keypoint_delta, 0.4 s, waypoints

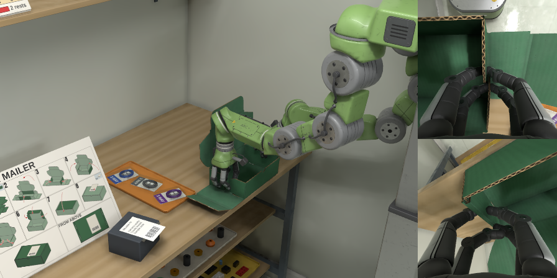R 235 1022 1815, -37 85 38, -86 -15 -49, 4, tips 17 -15 147, 18 5 141, -18 18 140, -18 21 124. L 85 1061 1643, 4 100 1, -63 3 -77, 0, tips 18 3 145, 18 -9 145, -18 -2 145, -18 10 145. Base. Camera 1091, 1 47 88, 100 -3 0

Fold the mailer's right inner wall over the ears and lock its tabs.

R512514496480488508488488512t502535478i500474482m500461480r500499506 L502511498503499497503499497t501471479i500542468m500542464r500457467 B500500500
